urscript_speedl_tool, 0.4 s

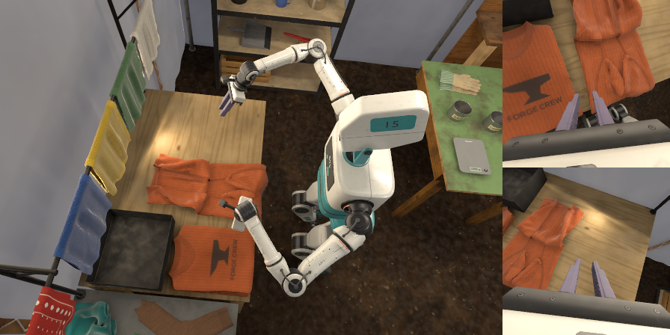R -62 1258 931, -43 89 -12, -18 4 98, 28. L 18 1365 458, -10 97 24, 25 -21 95, 31. Base. Camera 2304, 5 89 45, 100 -6 0

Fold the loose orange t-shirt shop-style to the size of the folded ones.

speedl(in_tool([0.000, 0.000, 0.000, 0.00, 0.00, 0.00]), a=5) # right
rq_move(199) # right
speedl(in_tool([-0.056, -0.044, 0.035, -0.04, -0.08, 0.01]), a=5) # left
rq_move(193) # left
set_base([0.000, 0.000, 0.000])
